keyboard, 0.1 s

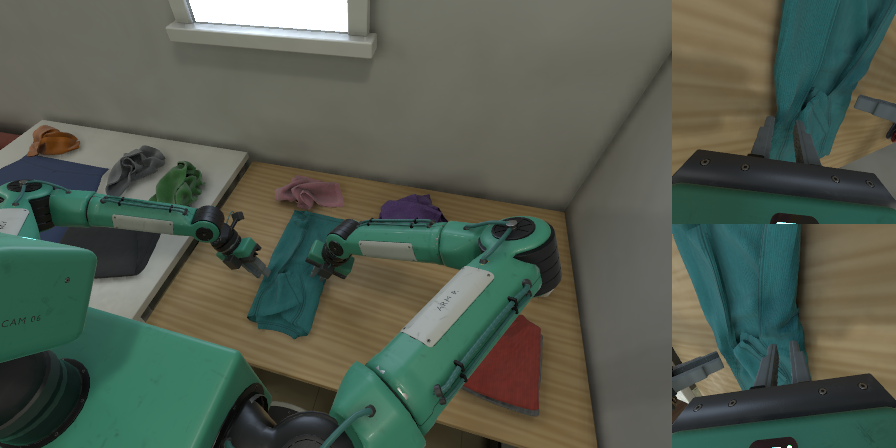R -92 828 508, -39 91 12, 87 41 -26, 16. L -251 830 521, 47 87 -15, 83 -49 -25, 26. Base. Camera 871, -4 77 64, 100 5 0

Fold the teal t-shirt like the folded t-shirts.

R> d3 r6 w4 l1 z4 L> a3 r6 w3
